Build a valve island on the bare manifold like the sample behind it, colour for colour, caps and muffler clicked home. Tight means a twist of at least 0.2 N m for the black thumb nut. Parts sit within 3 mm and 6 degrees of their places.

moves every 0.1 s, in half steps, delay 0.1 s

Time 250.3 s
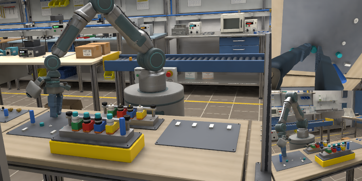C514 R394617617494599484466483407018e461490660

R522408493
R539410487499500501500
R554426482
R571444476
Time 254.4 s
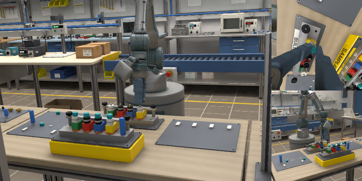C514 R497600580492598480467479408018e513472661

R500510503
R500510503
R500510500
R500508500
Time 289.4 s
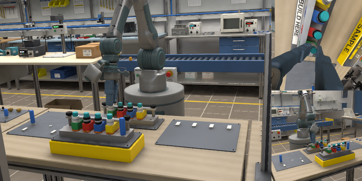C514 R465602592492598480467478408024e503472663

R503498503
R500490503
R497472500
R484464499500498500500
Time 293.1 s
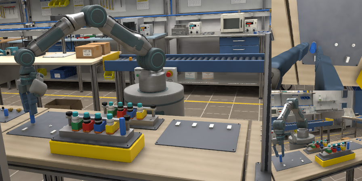C514 R376611599500600500582500443025e449508646

R501508501
hold
R503498503
hold
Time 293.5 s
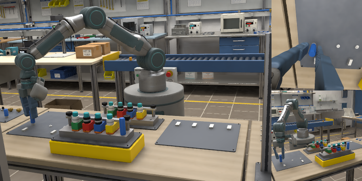C514 R376613599500600500582500443025e449508646

R501496501500500500484
R501496501
hold
hold
R504492501
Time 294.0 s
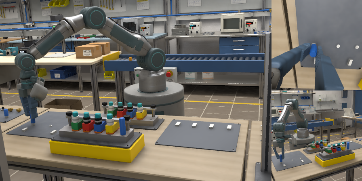C514 R376613599500600500582500443018e449508646

R504474501
R506448500
R514420499500498500500
R524404498500492500500
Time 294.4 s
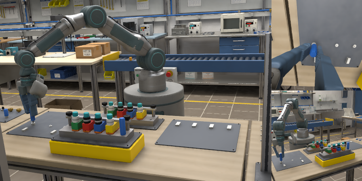C514 R377606599500600500582500443018e452504647

R541408494500478500500
R556422492500464500500
R577442490500448500500
R593456488500438497500
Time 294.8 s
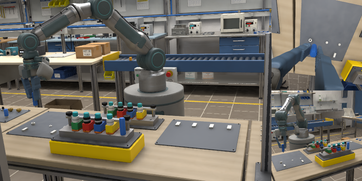C514 R386589597499600500592501461018e463493650

R610472484500428497500
R620484482501422499500
R625492482501420499500
R625494482500422497500
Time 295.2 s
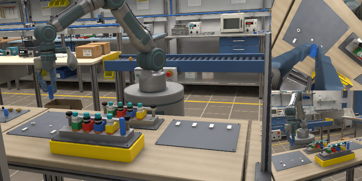C514 R410584594499600500599501514018e478483653

R622494482500422497500
R622492482500420497500
R625492482500420497500
R624494481501420499500
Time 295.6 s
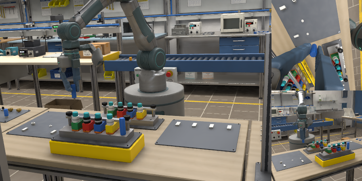C514 R436583590499600500574500567018e492476656

R624494481501420499500
R622494482500420497500
R624492483500420497500
R624494481500420497500
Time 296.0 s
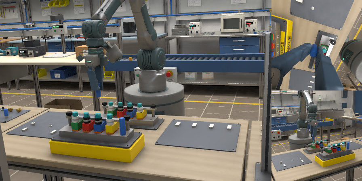C514 R462583585499600500523500597018e503473660

R624494481501420499500
R621498481501422499500
R614508482500424497500
R605524483500430497500
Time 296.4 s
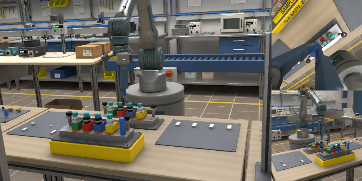C514 R488582581498600501465499594018e511472661

R589544486500444497500
R569560490500458497500
R544574494500474497500
R525578496499488499500
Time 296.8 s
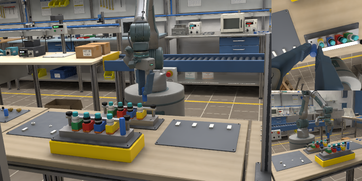C514 R505593579499600501432499573018e514474654

R514566499499496499500
R506544500
R500522503
hold
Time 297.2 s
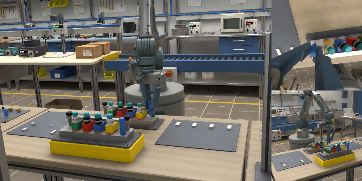C514 R508606578500600501430499571018e514477647

R499498501500500500500
hold
hold
hold
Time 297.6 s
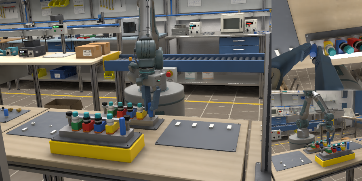C514 R508606578500600501430499571018e514477647

hold
hold
hold
hold
hold
R499498504
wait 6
R500498500
R499500499501500501500
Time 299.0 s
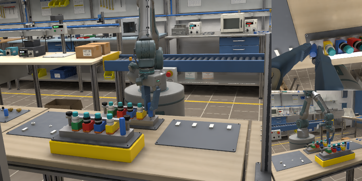C514 R507606578500600501430499571018e514477647

R499502499503500500500
R500506500
R501508501500500500500
R500510503
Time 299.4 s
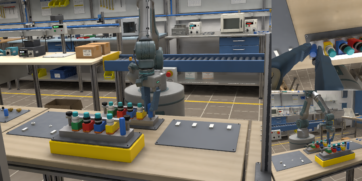C514 R507607578500600502430498571018e514478645

R500510503
R500510503
R499508501
R499510501
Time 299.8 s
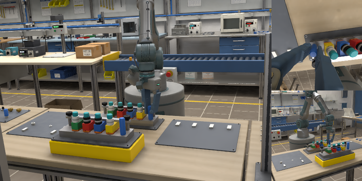C514 R507609578499600502430498571018e514478644

R499514501
R500518503
R500498500
hold
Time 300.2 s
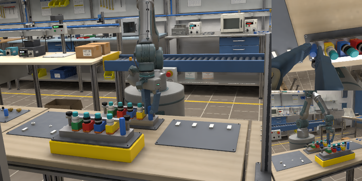C514 R507610578500600501430499571018e513478644

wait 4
R500496500
R500494500
hold
hold
hold
R500498503500500500500
hold
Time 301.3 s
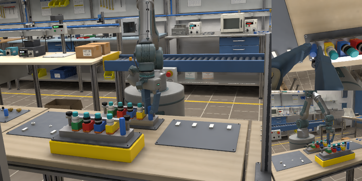C514 R507610578500600501430499571018e513478645

hold
hold
R500498503500500500540
R500498503500500500540
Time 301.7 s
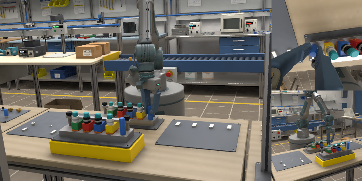C514 R507610578500600500430500571018e514478645

R500498503501500501540
R500498500501500501528
hold
hold
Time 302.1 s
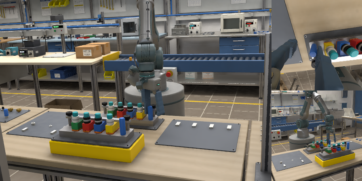C514 R507610578499600501430499571058e514478644

R500490500
R499470501503500500500
R501442501503504500500
R510418504500514500500
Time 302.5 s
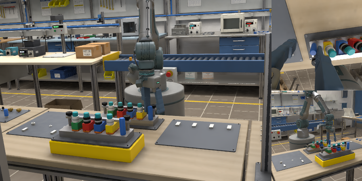C514 R507604578499600502430498572060e514476648

R522404509497528500500
R530398514497542500500
R535406516497548500500
R530422514500542500500
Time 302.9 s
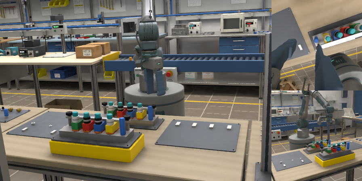C514 R513584581499600500453500588060e517471662

R523444510500530500500
R516474506500516500500
R509494505501506499500
R504500504
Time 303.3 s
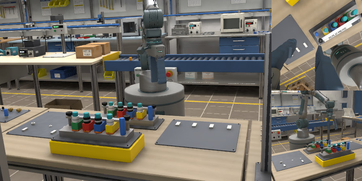C514 R517577582499600500466499594060e517470667

hold
R500498503
hold
hold
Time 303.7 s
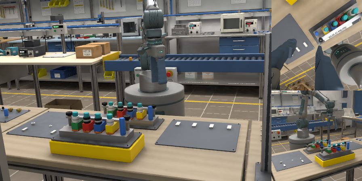C514 R517577582500600501466499594060e517470667

hold
hold
hold
hold
